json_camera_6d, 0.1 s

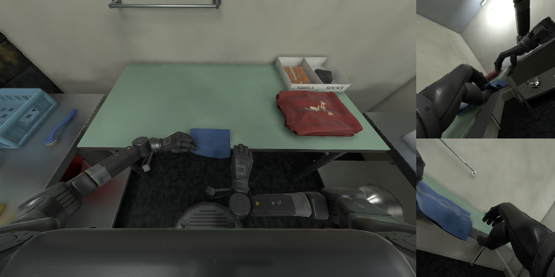R 122 67 614, 12 -28 95, 10 -95 -29, 38, tips 15 20 124, 21 74 125, 4 74 126, -13 74 122, -28 76 109. L -67 46 632, 82 25 52, -57 49 66, 0, tips 17 -41 122, 22 -56 125, 4 -52 124, -13 -50 122, -27 -52 110. Base. Head 0 54. Camera 574, 0 -55 -83
{"right": {"position": [0.122, 0.067, 0.614], "rotation": [-0.987, -0.135, 0.089, 0.103, -0.950, -0.295], "gripper": 0.038, "thumb": [0.015, 0.020, 0.124], "index": [0.021, 0.074, 0.125], "middle": [0.004, 0.074, 0.126], "ring": [-0.013, 0.074, 0.122], "little": [-0.028, 0.076, 0.109]}, "left": {"position": [-0.067, 0.046, 0.632], "rotation": [0.090, 0.834, -0.544, -0.569, 0.492, 0.659], "gripper": 0.000, "thumb": [0.017, -0.041, 0.122], "index": [0.022, -0.056, 0.125], "middle": [0.004, -0.052, 0.124], "ring": [-0.013, -0.050, 0.122], "little": [-0.027, -0.052, 0.110]}, "base": [0.000, 0.000, 0.000], "head": [0.001, 0.948]}

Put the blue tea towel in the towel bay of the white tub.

{"right": {"position": [0.122, 0.067, 0.614], "rotation": [-0.987, -0.135, 0.089, 0.103, -0.950, -0.295], "gripper": 0.039, "thumb": [0.015, 0.020, 0.124], "index": [0.021, 0.074, 0.125], "middle": [0.004, 0.074, 0.126], "ring": [-0.013, 0.074, 0.122], "little": [-0.028, 0.075, 0.109]}, "left": {"position": [-0.067, 0.045, 0.631], "rotation": [0.091, 0.834, -0.544, -0.569, 0.492, 0.659], "gripper": 0.000, "thumb": [0.018, -0.064, 0.111], "index": [0.020, -0.040, 0.118], "middle": [0.005, -0.045, 0.121], "ring": [-0.013, -0.049, 0.122], "little": [-0.027, -0.051, 0.110]}, "base": [0.000, 0.000, 0.000], "head": [-0.001, 0.948]}
